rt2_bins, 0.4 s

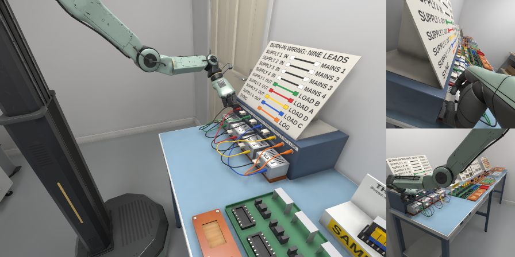R 732 -81 110, 31 -10 -95, -23 -97 3, 8, tips 21 37 128, 24 74 131, 8 54 76, -14 51 67. Base. Camera 188 -832 547, 32 78 -53, 91 -40 -4

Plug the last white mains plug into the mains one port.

0 131 128 128 128 128 124 255 127 128 128 128 128 128 128 128 128 128 128 128 128 128 128
